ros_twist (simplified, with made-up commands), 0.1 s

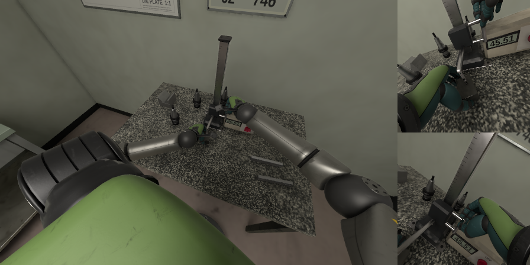R 593 279 142, 17 33 -93, 79 52 33, 4, tips 17 38 123, 21 61 125, 4 53 124, -12 54 122, -28 56 109. L 450 313 25, 29 -14 -95, -76 -64 -14, 61, tips 16 -11 124, 21 -87 125, 4 -87 125, -12 -80 122, -27 -81 109. Camera 105 48 644, 45 40 -80, 66 -75 0

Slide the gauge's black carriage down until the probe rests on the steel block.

right_twist: {linear: {x: 0.000, y: 0.000, z: 0.000}, angular: {x: 0.00, y: 0.00, z: 0.00}}
right_gripper: {position: 0.000}
right_thumb: {thumb_x: 0.000, thumb_y: 0.000, thumb_z: 0.000}
right_index: {index_x: 0.000, index_y: 0.000, index_z: 0.000}
right_middle: {middle_x: 0.000, middle_y: 0.000, middle_z: 0.000}
right_ring: {ring_x: 0.000, ring_y: 0.000, ring_z: 0.000}
right_little: {little_x: 0.000, little_y: 0.000, little_z: 0.000}
left_twist: {linear: {x: 0.000, y: 0.000, z: 0.000}, angular: {x: 0.00, y: 0.00, z: 0.00}}
left_gripper: {position: 0.046}
left_thumb: {thumb_x: 0.000, thumb_y: 0.000, thumb_z: 0.000}
left_index: {index_x: 0.000, index_y: 0.000, index_z: 0.000}
left_middle: {middle_x: 0.000, middle_y: 0.000, middle_z: 0.000}
left_ring: {ring_x: 0.000, ring_y: 0.000, ring_z: 0.000}
left_little: {little_x: 0.000, little_y: 0.000, little_z: 0.000}
